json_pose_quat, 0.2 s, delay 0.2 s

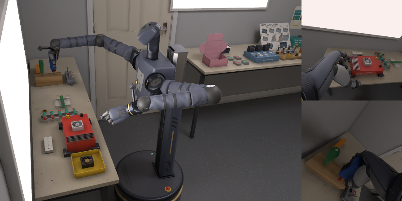R 627 -560 161, -1 -7 -100, 20 -98 7, 63, tips 15 8 124, 21 86 126, 3 85 126, -12 86 122, -27 87 109. L 360 318 237, 18 -69 -69, -97 -26 0, 50, tips 15 -2 124, 15 -91 125, 6 -43 74, -10 -40 66, -21 -39 60. Camera 575 1500 1041, -29 -81 -51, -95 30 7
{"right": {"position": [0.627, -0.560, 0.161], "rotation": [0.036, 0.994, 0.100, -0.010], "gripper": 0.063, "thumb": [0.015, 0.008, 0.124], "index": [0.021, 0.086, 0.126], "middle": [0.003, 0.085, 0.126], "ring": [-0.012, 0.086, 0.122], "little": [-0.027, 0.087, 0.109]}, "left": {"position": [0.360, 0.318, 0.237], "rotation": [0.238, 0.730, -0.560, 0.309], "gripper": 0.050, "thumb": [0.015, -0.002, 0.124], "index": [0.015, -0.091, 0.125], "middle": [0.006, -0.043, 0.074], "ring": [-0.010, -0.040, 0.066], "little": [-0.021, -0.039, 0.060]}}

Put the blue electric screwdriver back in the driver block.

{"right": {"position": [0.627, -0.560, 0.209], "thumb": [0.016, 0.007, 0.124], "index": [0.021, 0.087, 0.125], "middle": [0.004, 0.085, 0.125], "little": [-0.027, 0.088, 0.109]}}
